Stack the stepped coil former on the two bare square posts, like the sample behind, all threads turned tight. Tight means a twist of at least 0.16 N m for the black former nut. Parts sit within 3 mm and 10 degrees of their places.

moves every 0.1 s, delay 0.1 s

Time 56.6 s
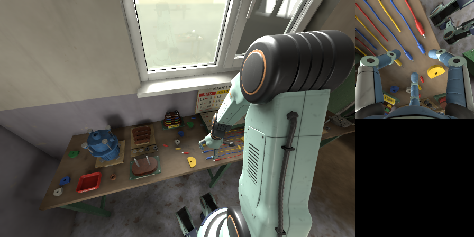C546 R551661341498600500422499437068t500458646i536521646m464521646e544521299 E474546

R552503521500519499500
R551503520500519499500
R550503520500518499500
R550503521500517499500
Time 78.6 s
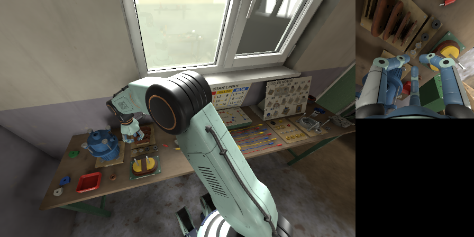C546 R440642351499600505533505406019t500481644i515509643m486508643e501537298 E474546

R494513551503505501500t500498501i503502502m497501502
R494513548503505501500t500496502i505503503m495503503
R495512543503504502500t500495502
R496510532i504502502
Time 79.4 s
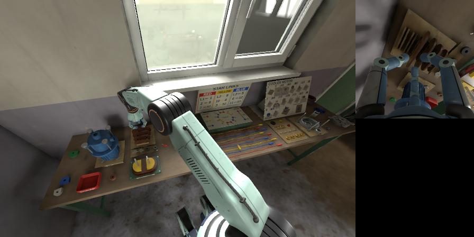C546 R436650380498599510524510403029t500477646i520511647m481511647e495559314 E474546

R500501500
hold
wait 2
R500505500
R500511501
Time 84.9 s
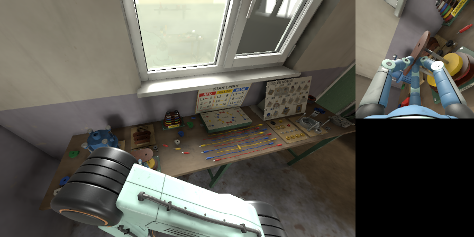C546 R455643313475498597502600502000t500490646i505504646m496505645e468558267 E474546

R500503499499501502500
R500505499499501503500
R500505499
R500506500499500501500
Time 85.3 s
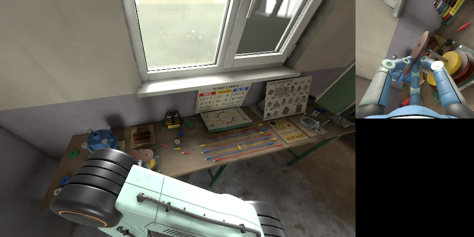C546 R455645313476498597499600501000t500490646i505504646m496505645e467559267 E474546

R500506500
R500507500497500499500
R499509500495500499500
R500509500494500499500
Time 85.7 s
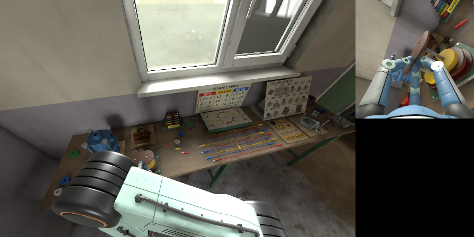C546 R455648313476501597499600499000t500490646i505504646m496505645e466561267 E474546

R500509500495500499500
R500512500496500499500
R500516500497500499500
R500519501
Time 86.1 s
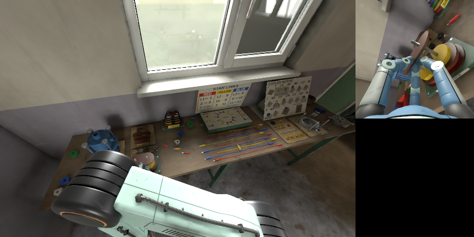C546 R455653312476508597500600492000t500490646i505504646m496505645e466561267 E474546

R500519501499500500500
R500513500
R499507500499500500500
hold
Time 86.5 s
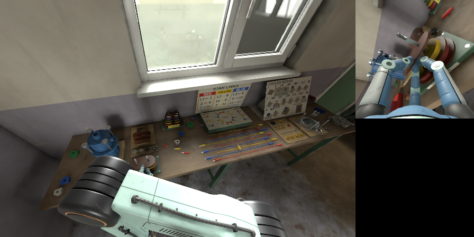C546 R455660312476510597500599490000t500490645i505504646m496505645e464568267 E474546

R500501501
hold
hold
R500499501499500499500t500520488i475485479m525484479
R500498500497500499500t500507496i491494494m509494494
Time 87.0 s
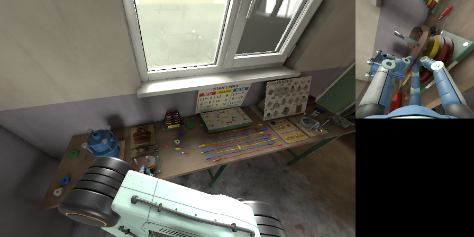C546 R455661312476511597501599489000t500490645i505504646m496505645e463568267 E474546

R500497500494500499500t500499500i501500500m499500500
R500496500492499498500t500497500i502501500m497501500
R501496497490499497500t500496500i504502500m496502500
R501497494488500497500t500494500i506502500m493503500
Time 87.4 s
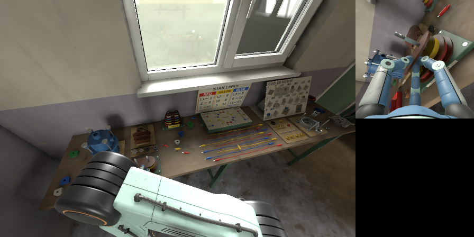C546 R455660312476519595503598481005t500487646i507506647m494506646e466562267 E474546

R502499492487500497500t500496500i507502500m492502500
R502500492487500497500t500499500m493501500
R502501493490500498500i503501500m496500500
R501502495493500499500t500501501m499500501
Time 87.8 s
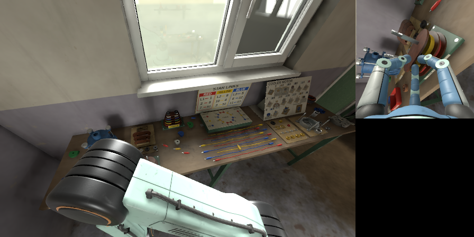C546 R456660309477537590508593464017t500483646i514508646m486509646e473550267 E474546

hold
hold
R500500500
hold
R500499499499500499500
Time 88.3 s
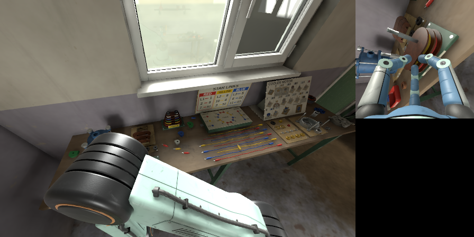C546 R456661308478543587508590458018t500484647i515509646m485509647e475547267 E474546

R501498497497500499500
R503498495494501499500t500494500i505502500m496502500
R506496495489502500500t500482500i515508500m485508500
R509494498485503501500t500481500i516509500m484509500
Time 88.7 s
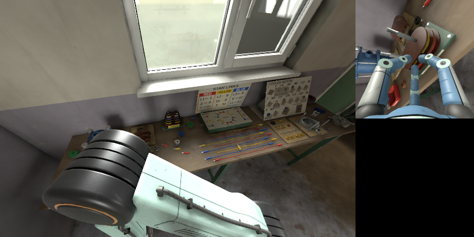C546 R457660306479547585509588454020t500483647i515509646m485509647e477544267 E474546

R515494506481505502500
R518495514478507504500
R520496518478509504500
R521496519479510504500
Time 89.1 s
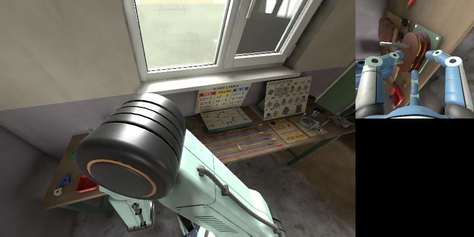C546 R463658308482568571502572431055t500464647i531517646m470517647e492531273 E474546

R521495520478511503500
R521495520478511502500
R519496519480511502500
R518497517482510501500
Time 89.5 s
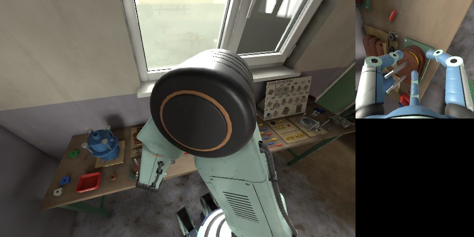C546 R472657316489587548486546412057t500464647i531518646m469518647e511521280 E474546

R516498515484509500500
R513498514486509500500
R512498513488508499500
R514498515487509499500
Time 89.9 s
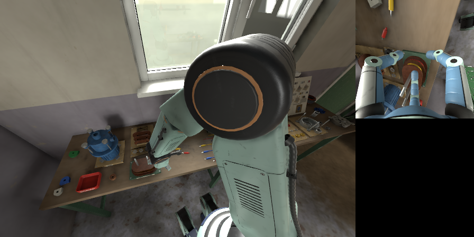C546 R479656322493596527472524407057t500464647i531518646m469518647e519519284 E474546

R517499523486514500500
R519500533487519501500
R521502541490522501500
R521502545494524502500
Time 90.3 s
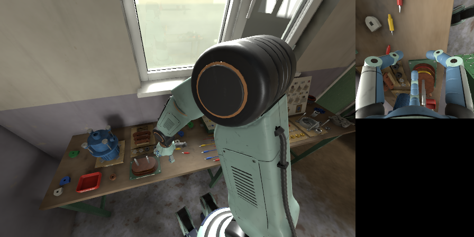C546 R486656333496600509452506412057t500464647i531518646m469518647e522521291 E474546

R521502547497526502500
R522503548499526501500
R522503549499526501500
R522502548499526501500
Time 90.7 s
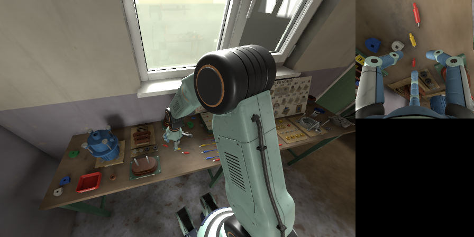C546 R496657353495600503423499436057t500464647i531518646m469518647e524527301 E474546

R523503547499526501500
R524505547500526502500
R525506545500526502500
R527507544499526501500
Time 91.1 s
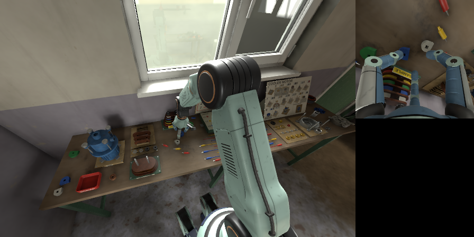C546 R506658374494600503404496472057t500464647i531518646m469518647e528534312 E474546

R529509544499526501500
R529509543499525502500
R527508539499523502500
R522508533499520501500
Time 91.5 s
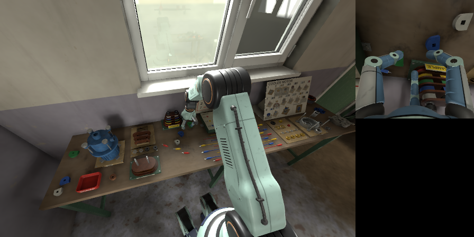C546 R518662394494600503401493511057t500464647i531518646m469518647e533545324 E474546

R515507523500514500500
R509505513500508500500
R503503505
R501502501501501500500
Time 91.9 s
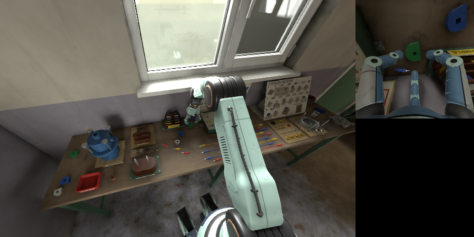C546 R525665404493600503406493533057t500464647i531518646m469518647e537554330 E474546

hold
hold
hold
R500506500
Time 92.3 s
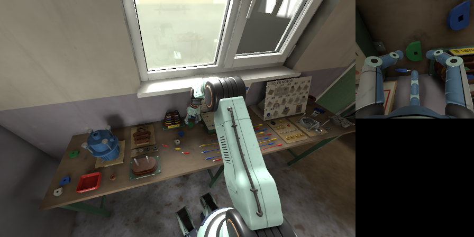C546 R526666405493600504406492534057t500464647i531518646m469518647e537554330 E474546

R500512499500499500500
R500516499
R500516500t500506500i496498500m505497500
R500512500
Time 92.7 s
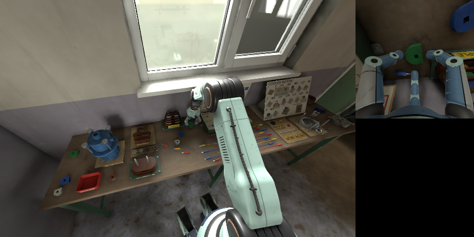C546 R526670404493600503406492533057t500464647i531518646m469518647e537556331 E474546

R500508500t500506500i496498500m505497500
R500504500t500506499i496498500m505497499
Rt500506500i496498500m505497500
Ri496498500m505497500
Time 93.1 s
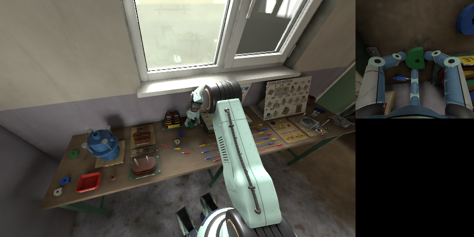C546 R526674405493600504406493533045t500470647i527516646m474515647e536558333 E474546

Rt500502499i497498499m503498499
Rt500508497i490494496m510494495
Rt500513494i483490492m517490491
R500501500t500516494i481489491m519489491
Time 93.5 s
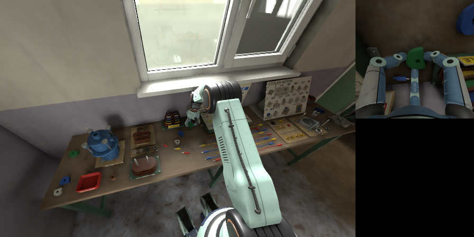C546 R526674405494600503406493533041t500472647i526515646m476513647e536558333 E474546

Rt500515494m518490492
R500500500m517490492
R499497500
R498493498
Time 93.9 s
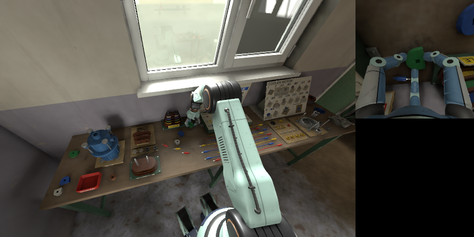C546 R526674404493600503406493533039t500473646i525515646m478513646e536558333 E474546

R494487492
R488483484
R479482474500501500500
R473483466
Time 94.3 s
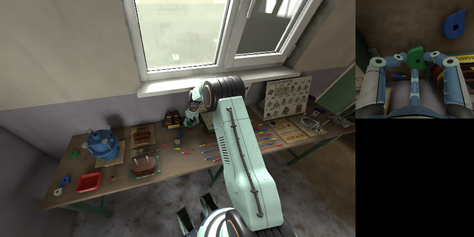C546 R522668399493600504406492534039t500473646i525515646m478513646e535553329 E474546

R470483462499502500500
R469484461
R469484461499502500500
R469484461
